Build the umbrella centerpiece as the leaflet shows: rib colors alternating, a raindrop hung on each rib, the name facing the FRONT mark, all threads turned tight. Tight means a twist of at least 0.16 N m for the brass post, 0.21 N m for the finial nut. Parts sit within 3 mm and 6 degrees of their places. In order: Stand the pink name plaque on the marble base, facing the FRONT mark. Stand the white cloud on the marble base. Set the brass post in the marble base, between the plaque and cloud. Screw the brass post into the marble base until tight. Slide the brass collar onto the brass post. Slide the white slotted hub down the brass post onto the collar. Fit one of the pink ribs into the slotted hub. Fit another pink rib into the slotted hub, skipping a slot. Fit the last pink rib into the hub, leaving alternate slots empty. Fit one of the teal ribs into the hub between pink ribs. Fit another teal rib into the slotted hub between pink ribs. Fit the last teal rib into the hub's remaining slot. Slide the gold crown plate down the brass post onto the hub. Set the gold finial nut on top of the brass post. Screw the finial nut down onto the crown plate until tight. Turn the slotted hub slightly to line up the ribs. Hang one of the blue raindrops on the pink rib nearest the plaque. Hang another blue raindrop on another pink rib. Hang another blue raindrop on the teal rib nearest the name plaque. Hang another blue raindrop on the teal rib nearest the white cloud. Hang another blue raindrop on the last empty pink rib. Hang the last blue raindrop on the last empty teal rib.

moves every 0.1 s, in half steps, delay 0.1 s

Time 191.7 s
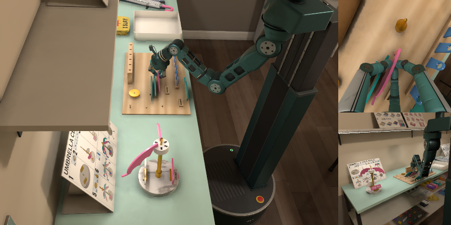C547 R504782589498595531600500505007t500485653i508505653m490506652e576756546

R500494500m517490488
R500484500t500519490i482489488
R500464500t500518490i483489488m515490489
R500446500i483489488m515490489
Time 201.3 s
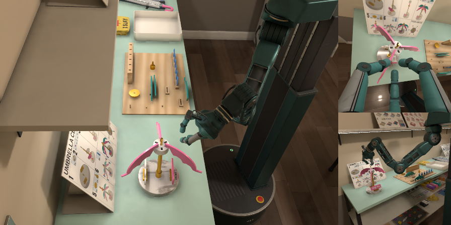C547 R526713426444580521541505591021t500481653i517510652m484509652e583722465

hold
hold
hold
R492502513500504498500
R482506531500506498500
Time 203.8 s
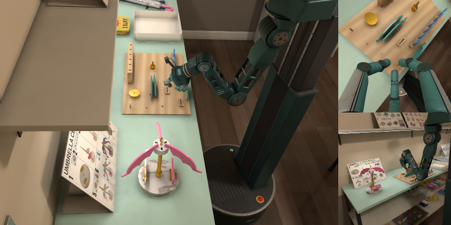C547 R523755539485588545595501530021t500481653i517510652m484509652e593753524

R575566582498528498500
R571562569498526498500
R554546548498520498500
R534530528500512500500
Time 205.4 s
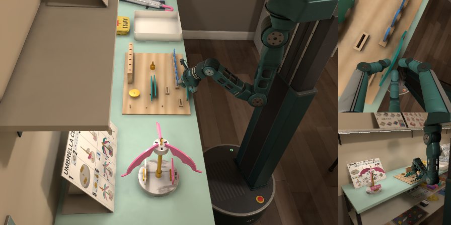C547 R542779563499589545600499504021t500481653i517510652m484509652e619755525

R500520510
R501512506
hold
hold
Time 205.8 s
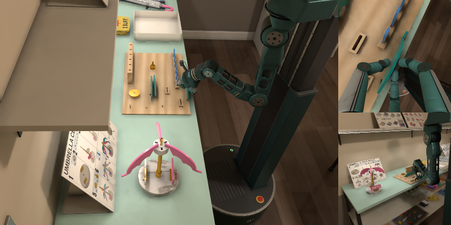C547 R542782565499589545600499504021t500481653i517510652m484509652e620755525

hold
Rt500506499i496498500m504498500
hold
Rt500506500i496498500
Rt500504500i496497500m504498500
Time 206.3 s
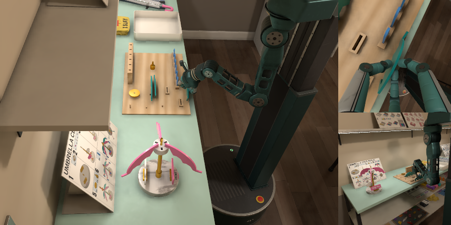C547 R542782565498589545600500504014t500486652i514508653m486508652e620755525

Rt500499500i496497500m504498500
Rt500499500i495497500m504498500
Ri494497500m499500500
Ri494497500
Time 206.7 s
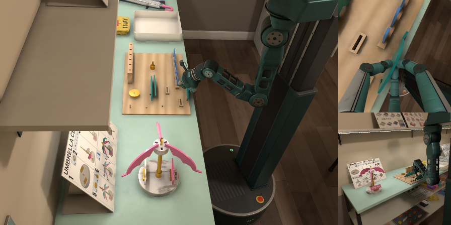C547 R542782565498589545600500504009t500485653i510506653m490506653e620755525

Ri494497499
Rt500507497i492495495m509495496
Rt500514493i485491488m517490490
Rt500519489i480488483m523487485
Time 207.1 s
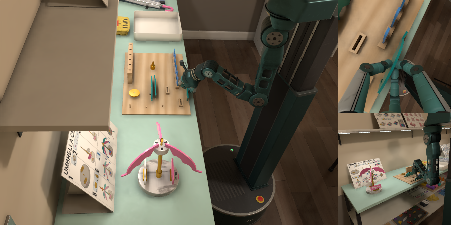C547 R542782565498589545600500504005t500485653i506504653m491505651e620755525

R500494500i481489485m517490488
R500482500i482489487m518490488
R498464500t500517491
R498448500i483489487
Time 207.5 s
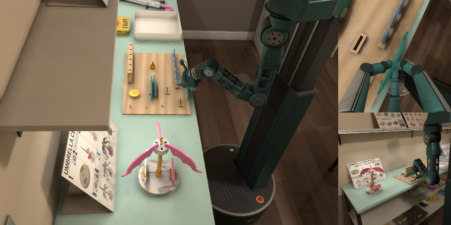C547 R542780565498589545600500504001t500486652i505503651m494504650e620755525

R498444500
R500454500
R502472500
R502488500500500500500
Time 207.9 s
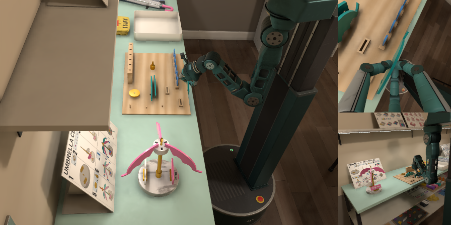C547 R542770565498589545600500505001t500486652i505503651m494504650e614755526

hold
hold
R491488496501498504500
R477474490500494510500t500518491i483489488
R456452476499488518500i483489488
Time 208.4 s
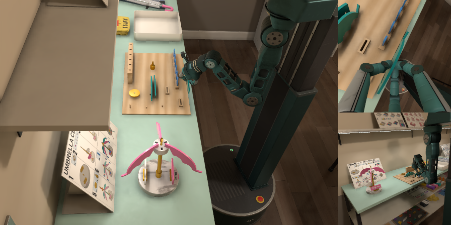C547 R542768565497589545600501505001t500486652i505503651m494504650e613755527

R437438465498484522500t500518490i483489488
R422426450497478526500i483489488
R415426440495474526500i483489488
R415428430494472523500i484489488
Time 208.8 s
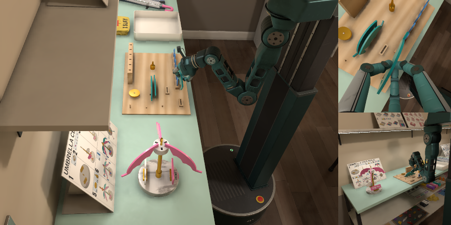C547 R529757558479588543598515516001t500486652i506503652m494504650e605755528

R416432422492472521500i484489488
R420436415493470517500i484489488
R423442407493468515500i484489488
R428448402492468511500i484489488
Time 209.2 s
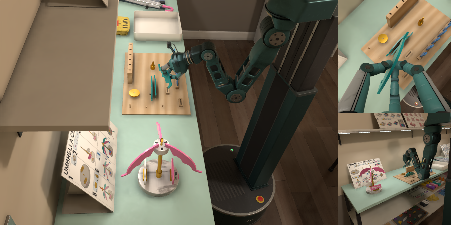C547 R512742542459585533589530534001t500486652i506503652m494504650e590752527

R433452395493468507500i484489488
R440458390493468503500i484489488
R445464385494468499500i484489488m518489487
R452470380493468495500i485489488m518489487
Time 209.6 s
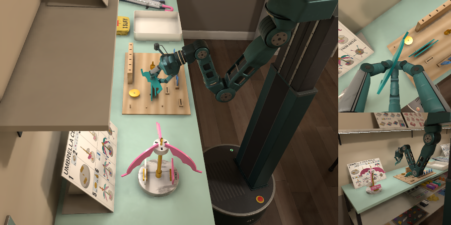C547 R498732520449584519578536551001t500486652i506503652m494504650e576746522

R457474375493466493500i485489489m518489487
R466480372496466489500i485489489m518489487
R472484369498468487500i485489489m517490488
R481488367499468484500i485489489
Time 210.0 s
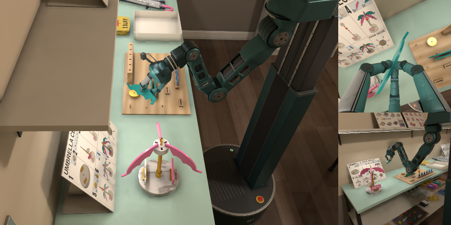C547 R489727495451587504567534566001t500486652i506503652m494504650e564738513

R487492366500468480500i485489489
R493496367502470476500i485489489
R498500372503470472500i486489489m518489487
R505506381508474467500i486489489m518489487
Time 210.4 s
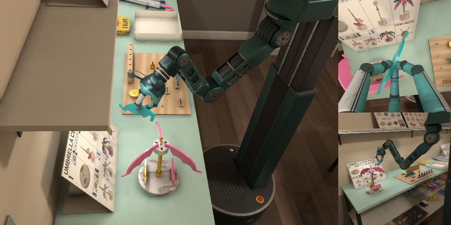C547 R486726467464593496555525580001t500486652i506503652m494504650e555727501

R506512396510478465500i486489490m518489487
R507518426509484473500i486489490m518489487
R505522460505490481500i486489490m518489487
R504518487504496491500i486489490m518489487
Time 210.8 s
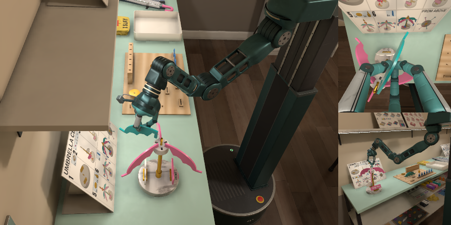C547 R488728445486599498545508589001t500486652i506503652m494504650e549712489

Ri486489490m518489487
R500502502i486489490m518489487
Ri486489490m518488487
Ri486489490m518488487
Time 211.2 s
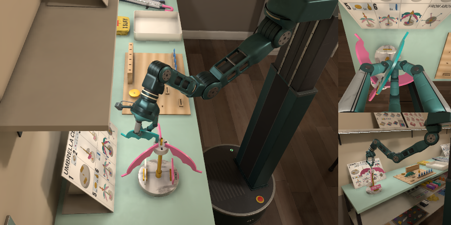C547 R488730444490600500543504590001t500486652i506503652m494504650e548710488

R498504502500500502500i487489490m518488486
R498506502499498504500t499518490i487489490m518488486
R500508502t499518490i487489490m518488486
R500506500t499518490i487489490m518488486
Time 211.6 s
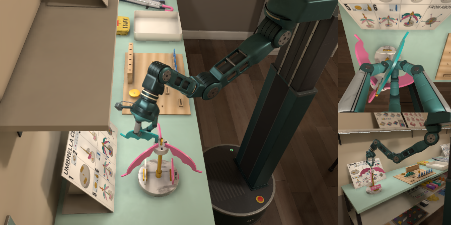C547 R488731444489599499543505590001t500486652i506503652m494504650e549711488

R500510500t499518490i487489491m518488486
R500514500t499518490i487489491m518488486
R500518500t499518490i487489491m518488486
R500520500i487489490m518487485
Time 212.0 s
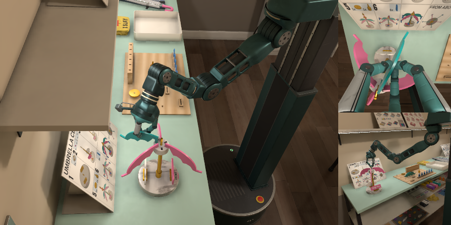C547 R488733444489599499543506590001t500486652i506503652m494504650e549713489

R500520500i487489490m518487485
R500516500i487489490m518487485
R500510500t499518490i488489491m518487486
Rt499518490i488489491m518487485
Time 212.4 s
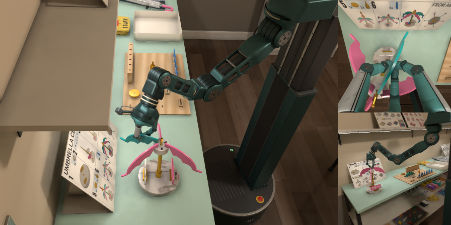C547 R488737444489599499543505590001t500486652i506503652m494503650e550714489

Rt499518490i488489491m518487485
Rt499518490i488489491m518487485
Rt499514492i491491493m514490489
Rt500505498i497497498m505496497
Rt500499500i501500500m499500500
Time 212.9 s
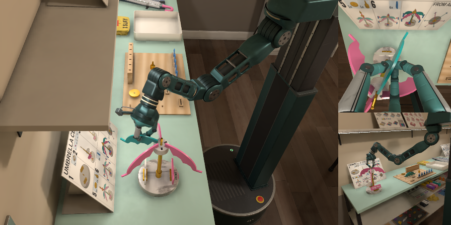C547 R488737444489599499543506590001t500486652i506503652m494503650e551715489

Rt500499500i501501500m499501500
Rt500499500i502501500m498501500
Rt500499499
Rt500495499i506504500m494503500
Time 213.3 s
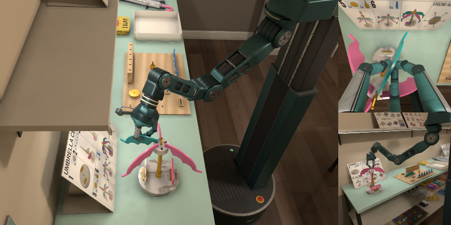C547 R488737444489599499543506590006t500484653i508504652m492505651e551715489

Rt500494499i509505500m492505501
Rt500496500
Rt500500501
Rt500502500m498501501
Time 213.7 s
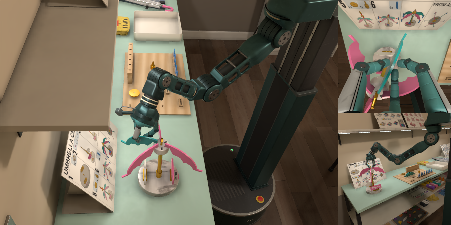C547 R488737444489599499543506590020t500478652i515508652m485508651e551715489

Rt500502500
hold
Rt500501500
hold
R500498500
R502490500
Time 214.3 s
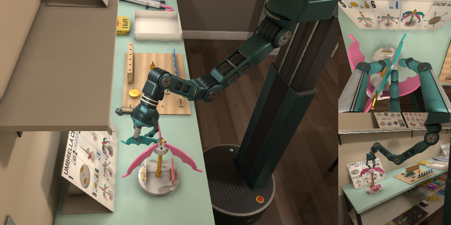C547 R488737444489599499543506590022t500481652i517510652m483510652e551715489

R502478500
R504462499
R505452497
R505454497
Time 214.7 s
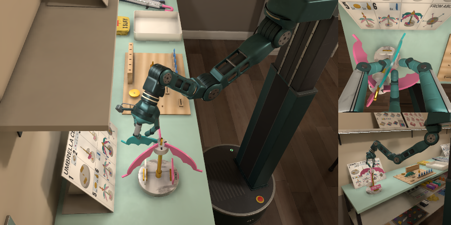C547 R488732444488599499543506590022t500481652i517510652m483510652e550713489

R504468499
R502484500
hold
hold
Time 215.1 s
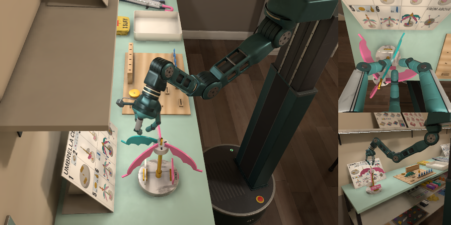C547 R489726444488599499543506590022t500481652i517510652m483510652e548710487

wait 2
Re504496503
R500502500e506494503
Re508492503
Re507492505
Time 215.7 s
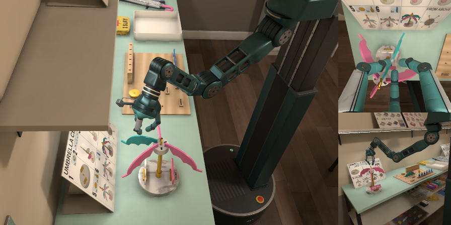C547 R489726443488599499543506590022t500481652i517510652m483510652e549709488

Re509486506
Re511484506
Re511482506
Re511480506
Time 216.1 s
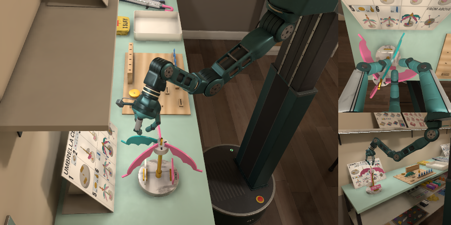C547 R489726444489599499543505590022t500481652i517510652m483510652e550706489

Re513480508
Re513478508
Re513476508
Re513474508
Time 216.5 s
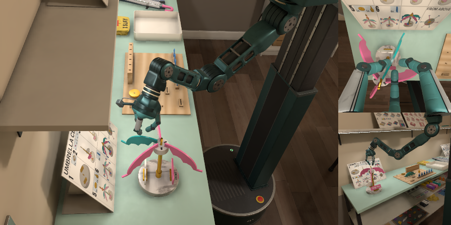C547 R489727444489599499543505590022t500481652i517510652m483510652e553702490

Re513474506
Re511474506
Re511474506
Re511474506
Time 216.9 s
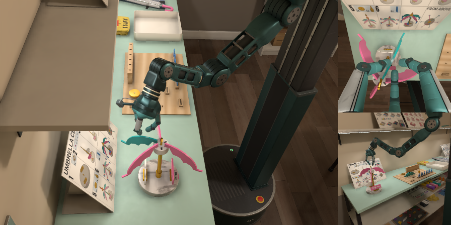C547 R489727444489599499543505590022t500481652i517510652m483510652e555696491

Re509476506
R500498500e508480503
Re506484503
hold
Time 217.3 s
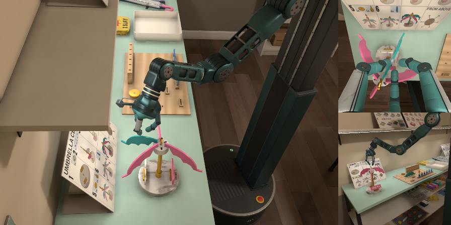C547 R489726443489599499543506590022t500481652i517510652m483510652e556691492

R500498500e502492502
hold
hold
hold
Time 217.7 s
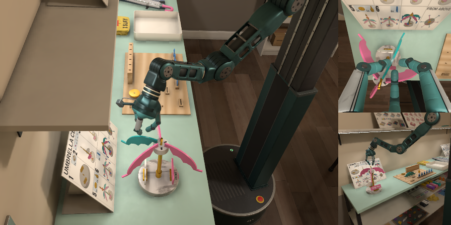C547 R489726443489599499543506590022t500481652i517510652m483510652e557689493

hold
R496498513501494504500t500498500i501501500m499501500
R489496530505488507500
R481498564508478512500
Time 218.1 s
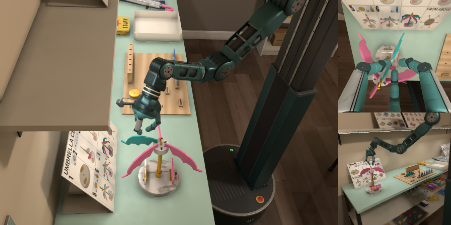C547 R489726444488599499541506591022t500481652i517510652m483510652e557690493

R476502591513466519500
R474508613516458523500
R476512624520454524500
R481516629522452522500
